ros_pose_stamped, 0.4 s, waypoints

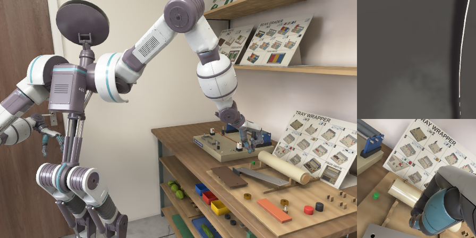R 143 -819 965, 9 -12 -99, 59 -79 15, 0, tips 22 48 153, 25 66 156, 8 54 93. L 154 340 845, -36 -28 -89, -25 95 -19, 93, tips 21 -1 153, 30 -115 154, 6 -115 154. Base. Camera -1045 -809 1397, 93 27 -24, 28 -96 -2
right_pose: {position: {x: 0.1432, y: -0.8187, z: 0.9646}, orientation: {x: 0.946, y: 0.316, z: 0.021, w: 0.073}}
right_gripper: {position: 0.0000}
right_thumb: {thumb_x: 0.0216, thumb_y: 0.0483, thumb_z: 0.1534}
right_index: {index_x: 0.0253, index_y: 0.0664, index_z: 0.1556}
right_middle: {middle_x: 0.0080, middle_y: 0.0543, middle_z: 0.0929}
left_pose: {position: {x: 0.1540, y: 0.3404, z: 0.8445}, orientation: {x: 0.105, y: -0.966, z: 0.122, w: 0.202}}
left_gripper: {position: 0.0929}
left_thumb: {thumb_x: 0.0215, thumb_y: -0.0013, thumb_z: 0.1531}
left_index: {index_x: 0.0298, index_y: -0.1148, index_z: 0.1545}
left_middle: {middle_x: 0.0060, middle_y: -0.1145, middle_z: 0.1544}
base: {forward: 0.0000, left: 0.0000, turn_left: 0.000}

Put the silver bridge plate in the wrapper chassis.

right_pose: {position: {x: 0.1064, y: -0.8415, z: 0.9266}, orientation: {x: 0.934, y: 0.353, z: -0.038, w: 0.043}}
right_gripper: {position: 0.0138}
right_thumb: {thumb_x: 0.0215, thumb_y: 0.0330, thumb_z: 0.1532}
right_index: {index_x: 0.0227, index_y: 0.0843, index_z: 0.1555}
right_middle: {middle_x: 0.0080, middle_y: 0.0543, middle_z: 0.0930}
left_pose: {position: {x: 0.1542, y: 0.3403, z: 0.8445}, orientation: {x: 0.105, y: -0.966, z: 0.122, w: 0.202}}
left_gripper: {position: 0.0930}
left_thumb: {thumb_x: 0.0217, thumb_y: -0.0016, thumb_z: 0.1527}
left_index: {index_x: 0.0298, index_y: -0.1146, index_z: 0.1541}
left_middle: {middle_x: 0.0059, middle_y: -0.1148, middle_z: 0.1544}
base: {forward: 0.0001, left: 0.0001, turn_left: 0.000}
